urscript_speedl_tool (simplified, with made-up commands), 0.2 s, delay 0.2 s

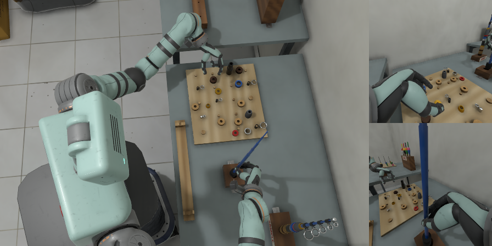R 179 1138 259, -47 71 52, 79 8 61, 5, tips 12 30 105, 18 48 106, 3 47 106. L 101 1181 640, -4 74 -67, -100 -1 4, 26, tips 13 -13 104, 13 -66 106, 5 -37 62. Base. Camera 1305, 0 94 34, 100 0 0

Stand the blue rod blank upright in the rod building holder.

right: speedl(in_tool([-0.008, 0.002, 0.009, 0.00, 0.00, 0.00]), a=5)
right: rq_move(255)
right: set_thumb([0.000, 0.000, 0.000])
right: set_index([0.000, 0.000, 0.000])
right: set_middle([0.000, 0.000, 0.000])
left: speedl(in_tool([0.000, 0.000, 0.000, 0.00, 0.00, 0.00]), a=5)
left: rq_move(172)
left: set_thumb([0.000, 0.000, 0.000])
left: set_index([0.000, 0.000, 0.000])
left: set_middle([0.000, 0.000, 0.000])
set_base([0.000, 0.000, 0.00])
